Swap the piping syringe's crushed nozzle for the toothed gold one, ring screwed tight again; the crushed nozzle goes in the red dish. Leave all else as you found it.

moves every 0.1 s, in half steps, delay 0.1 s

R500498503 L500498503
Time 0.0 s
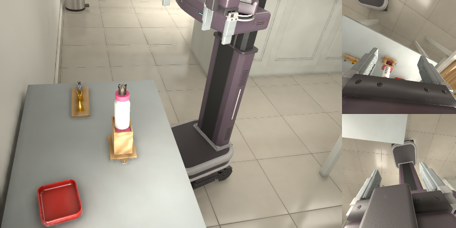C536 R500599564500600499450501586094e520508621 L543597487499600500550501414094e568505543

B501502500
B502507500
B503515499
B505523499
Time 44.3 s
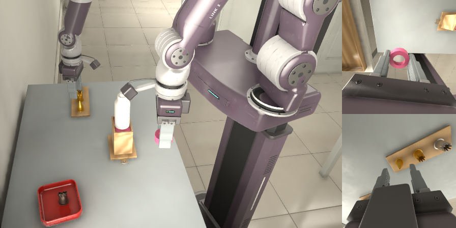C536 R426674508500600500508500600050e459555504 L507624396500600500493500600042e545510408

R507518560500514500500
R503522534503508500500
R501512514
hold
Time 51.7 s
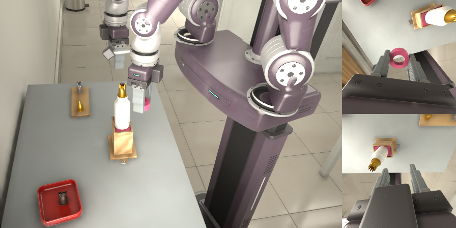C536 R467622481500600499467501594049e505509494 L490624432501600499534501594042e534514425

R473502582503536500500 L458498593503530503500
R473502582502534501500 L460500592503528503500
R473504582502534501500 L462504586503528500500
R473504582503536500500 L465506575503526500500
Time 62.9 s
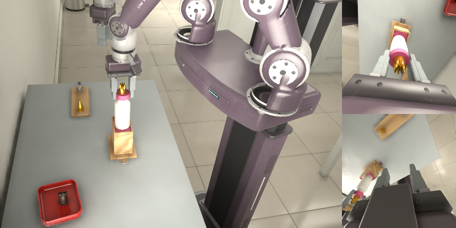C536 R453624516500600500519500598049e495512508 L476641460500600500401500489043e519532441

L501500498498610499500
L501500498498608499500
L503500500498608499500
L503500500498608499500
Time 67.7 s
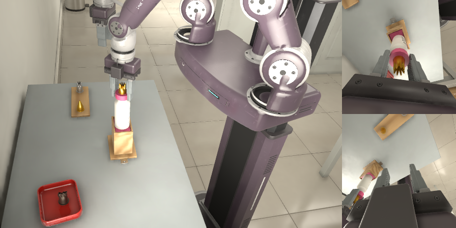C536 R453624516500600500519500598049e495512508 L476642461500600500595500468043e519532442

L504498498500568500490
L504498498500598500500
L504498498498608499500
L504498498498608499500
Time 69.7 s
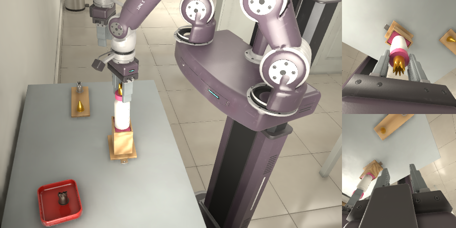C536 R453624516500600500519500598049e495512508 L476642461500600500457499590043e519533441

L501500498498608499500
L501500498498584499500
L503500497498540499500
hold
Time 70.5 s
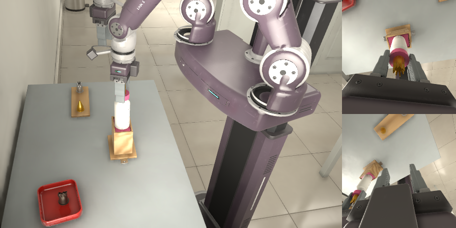C536 R453624516500600500519500598049e495512508 L476642461500600500514500599054e519533441

hold
L500496500500492500500
L501498498500454500500
L503498500500414500500
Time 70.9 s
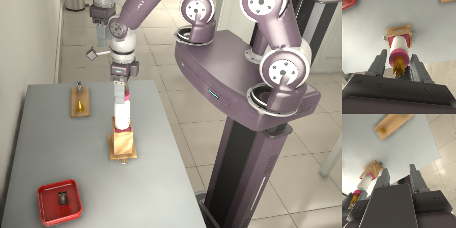C536 R453624516500600500519500598049e495512508 L476642461500600500507500600055e518533442

L503498500502394501500
L504498498500390503500
L504498498499390502500
L503498500500390500500
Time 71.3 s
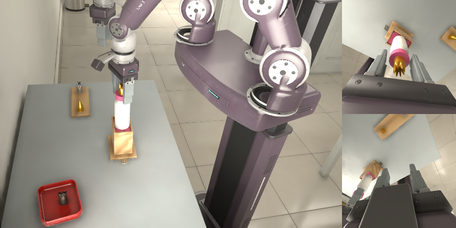C536 R453624516500600500519500598049e495512508 L476642460500600500435500576055e519533441

L503498500500390500500
L503498500500390500500
L503498500499392502500
L501498498499392502500
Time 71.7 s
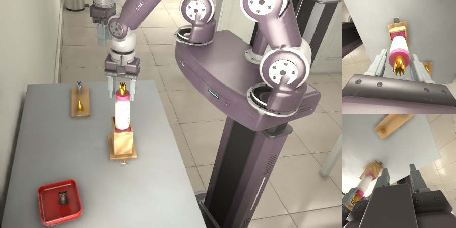C536 R453624516500600500519500598049e495512508 L476642461500600500400500503055e518533442

L501498498502390501500
L503498500502390501500
L504498498500390500500
L504498498500390500500
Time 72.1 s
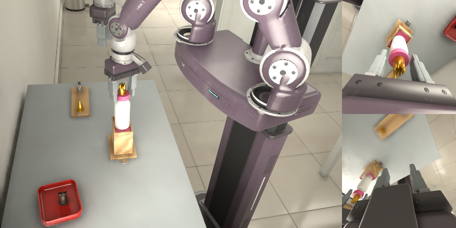C536 R453624516500600500519500598049e495512508 L476642461500600500431500428055e519533442

L503498500499390502500
L503498500499390502500
L503498500502390501500
Re500502500 L501500498502392501500e493496502
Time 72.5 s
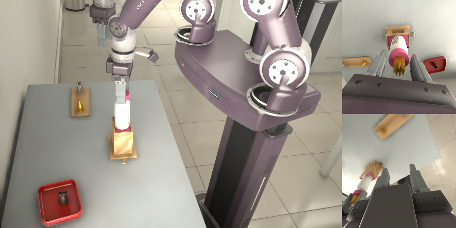C536 R453624516500600500519500598049e495512508 L476642461500600500517500401055e519533442

L501500498500392500500
L503498500499390502500
L503498500500390503500
L503498500500390503500
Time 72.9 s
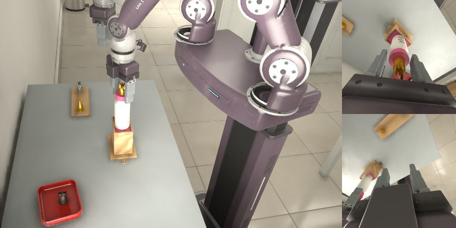C536 R453624516500600500519500598049e496512508 L476642461500600499578499438055e518532442

L504498498502390501500
L504498498502398501500
L501498498500438500500
L501498498500478500500
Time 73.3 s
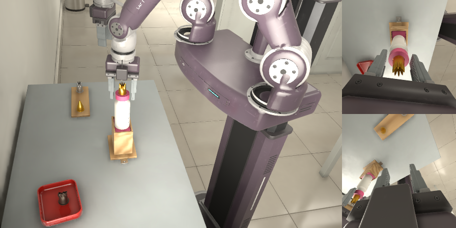C536 R453624516500600500519500598049e496512508 L476642460500600500599500511055e518532442

hold
hold
L503498500500502500460
L503498500500502500460
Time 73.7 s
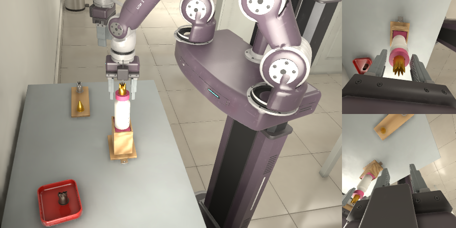C536 R453624516500600500519500598049e496512508 L476642460500600500599500513043e518532442

L503500500500500500460
L503500500500500500490
L503500500500508500490
L503500500500544500490
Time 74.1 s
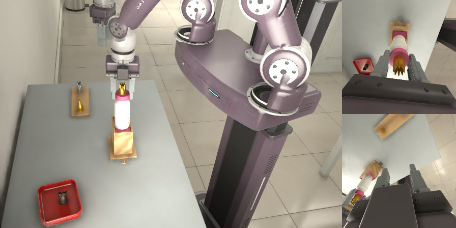C536 R453624516500600500519500598049e496512508 L476642460500600500599500512042e518532442

L504500498500584500500
L504500498500602500500
L504500498498604499500
L504500498498604499500
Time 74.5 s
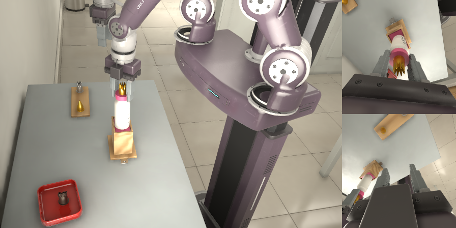C536 R453624516500600500519500598049e496512508 L476642461499600500588501452042e518532442

L504500498498604499500
L504500498498604499500
L503500500498606499500
L504500498498606499500
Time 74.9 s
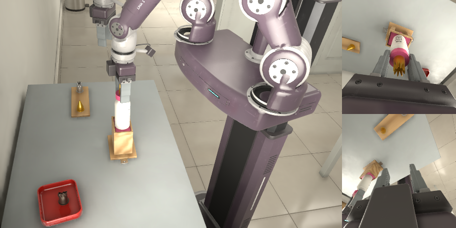C536 R453624516500600500519500598049e496512508 L476642461499600500528500404042e518532442

L504500498498606499500
L504500498498604499500
L504500498498604499500
L504500498498606499500
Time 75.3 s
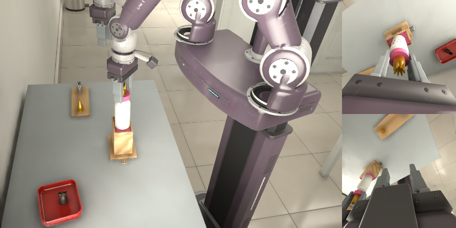C536 R453624516500600500519500598049e496512508 L476642461500600501443500418042e518532442

L503500497498606499500
L503500497498604499500
L504500498498604499500
L503500500498606499500
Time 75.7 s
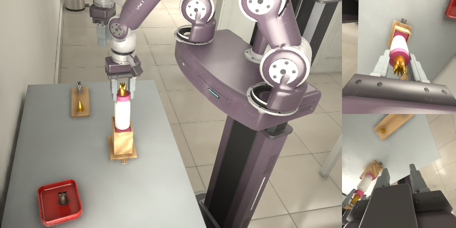C536 R453624516500600500519500598049e496512508 L476642461500600500401500484042e518532442

L504500498498606499500
L504500498500604500500
L503500497500602500500
L501500498498592499500
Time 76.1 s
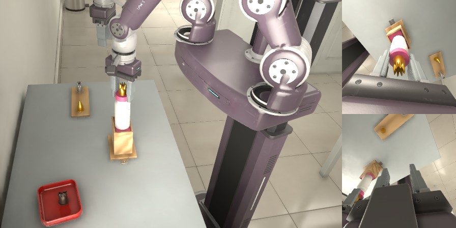C536 R453624516500600500519500598049e496512508 L476642461499600500414499551042e518532442

L501500498498580499500
L503500497498574499500
L504500498498570499500
L504500498498546499500
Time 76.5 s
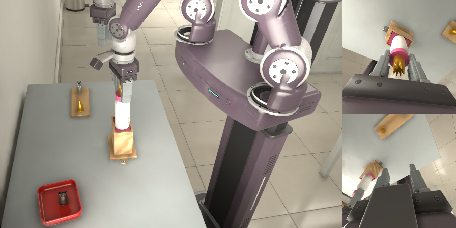C536 R453624516500600500519500598049e496512508 L476642461500600500462500592044e518532442

L504500498500520500490
L503500497500506500490
L503500497500504500490
hold
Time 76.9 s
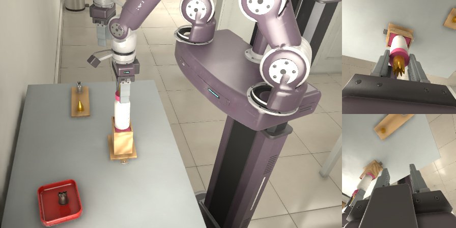C536 R453624516500600500519500598049e496512508 L476643461500600500469500595043e518532442

hold
L504498498500502500537
hold
hold
hold
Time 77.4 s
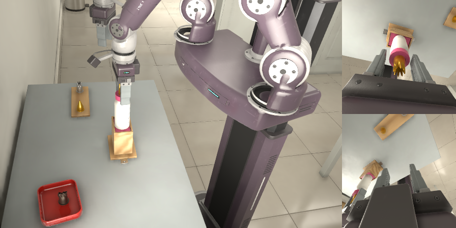C536 R453624516500600500519500598049e496512508 L476643460500600500469500595073e518532442

L500498500
hold
L503488500
L503470500
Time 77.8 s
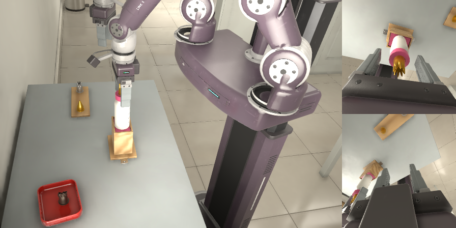C536 R453624516500600500519500598049e496512508 L476642460500600500470500595080e518532442

L504444498
L503420497
L512420479498494499500
L525438448498486499500
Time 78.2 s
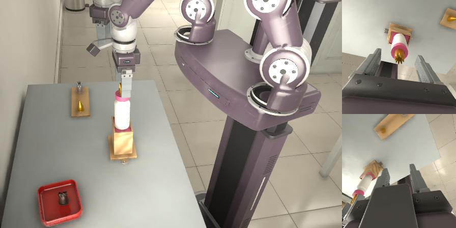C536 R453624516500600500519500598049e496512508 L476629460500600500469499595080e524523438

L537460422500480500500
L546478408500478500500
L547488406498476499500
L543492411498478499500
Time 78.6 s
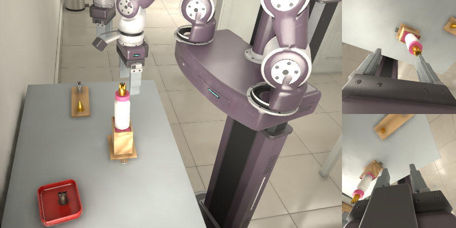C536 R453624516500600500519500598049e496512508 L483622446499600501458499591080e531516431

L537494424498482499500
L529494444498484499500
L520496464498490499500
hold
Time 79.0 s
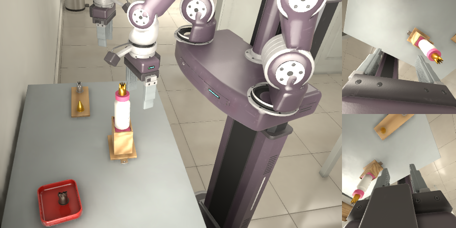C536 R453624516500600500519500598049e496512508 L491620429500600501444499583080e538512422

hold
hold
hold
hold
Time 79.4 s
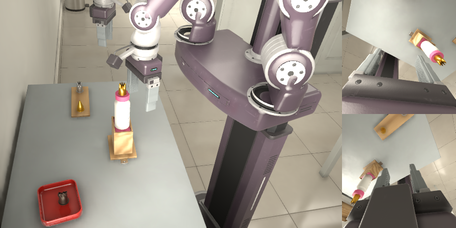C536 R453624516500600500519500598049e496512508 L491621428500600500444500583080e538512422

hold
hold
hold
hold
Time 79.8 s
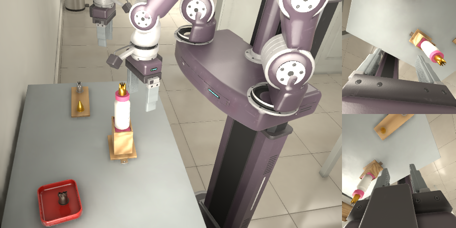C536 R453624516500600500519500598049e496512508 L491621428500600500444500583080e538512422

hold
hold
hold
hold
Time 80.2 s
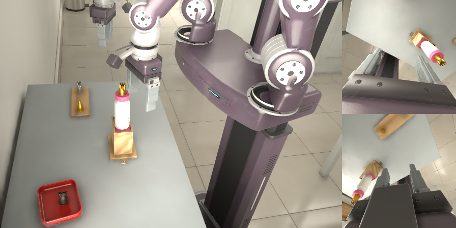C536 R453624516500600500519500598049e496512508 L491621428500600500444500583080e538512422

done
